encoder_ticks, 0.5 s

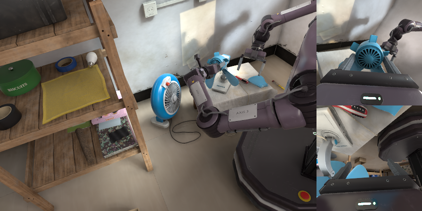R joints 59 95 -88 107 -50 37 14, 336 -333 452, 3 69 -72, -100 1 -4, 110. L joints 59 14 -73 73 -38 24 71, 495 -205 539, -12 -95 -28, -89 -2 45, 85. Torso joints 307. Base. Camera 166 764 1285, 44 -54 -71, -84 -52 -13
2723,3131,1051,3269,1475,2465,2204,110,2715,2206,1217,2878,1614,2325,2858,85,307,0,0,2048

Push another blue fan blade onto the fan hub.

2708,3108,1057,3242,1421,2276,2772,110,2746,2220,1160,2891,1673,2341,2727,76,308,0,0,2048
